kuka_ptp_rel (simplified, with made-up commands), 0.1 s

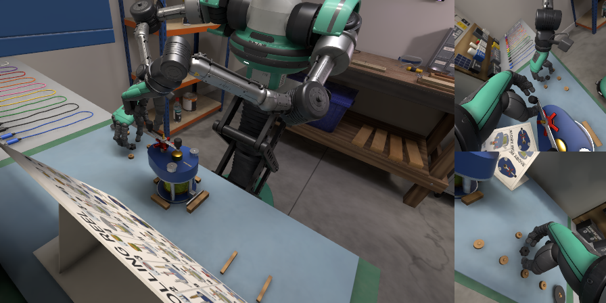R joints 66 64 -91 114 28 -51 69, 479 -216 47, 3 -1 -100, 100 8 3, 34, tips 15 23 124, 24 71 125, 7 71 125, -10 40 66, -22 39 59. L joints 62 8 -46 73 73 -83 -43, 518 -68 200, -1 -3 -100, 0 100 -3, 31, tips 15 -24 124, 24 -70 126, 6 -70 125, -10 -40 66, -21 -39 60. Torso joints 290. Base. Camera 857 358 525, -70 -38 -60, -56 82 12

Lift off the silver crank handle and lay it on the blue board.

R: GRIP(33.3)
L: PTP_REL {A1 0.01, A2 0.01, A3 -0.07, A4 0.01, A5 -0.08, A6 0.00, A7 0.01}
L: GRIP(15.9)
L: SET_thumb({thumb_x 0.0, thumb_y -1.2, thumb_z 0.0})
L: SET_index({index_x 0.0, index_y 0.9, index_z 0.0})
